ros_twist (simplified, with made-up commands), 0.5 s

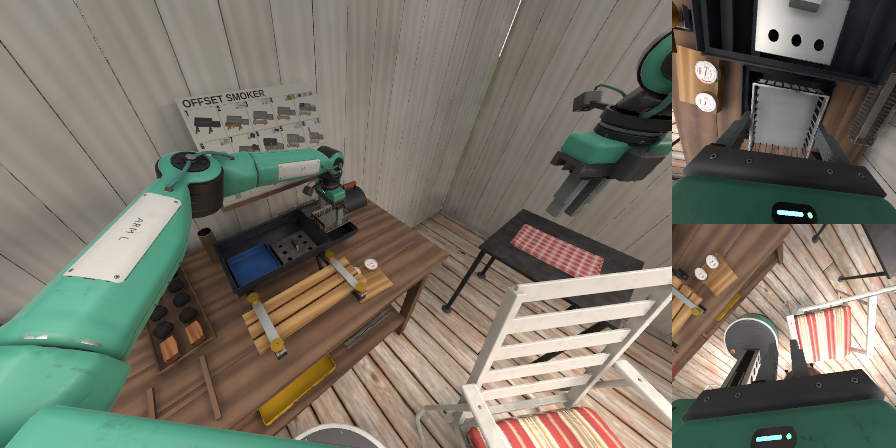R 482 -347 443, 0 -1 -100, 17 -98 1, 18. L 763 92 169, 0 0 -100, 74 67 0, 89. Base. Head 6 41. Camera 140 7 674, 75 8 -66, 10 -99 0

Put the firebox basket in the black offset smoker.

right_twist: {linear: {x: 0.000, y: 0.000, z: 0.000}, angular: {x: 0.00, y: 0.00, z: 0.00}}
right_gripper: {position: 0.018}
left_twist: {linear: {x: 0.000, y: -0.002, z: -0.049}, angular: {x: -0.01, y: 0.01, z: 0.01}}
left_gripper: {position: 0.079}
cmd_vel: {linear: {x: 0.000, y: 0.000}, angular: {z: 0.000}}
head: {pan: 0.00, tilt: 0.00}
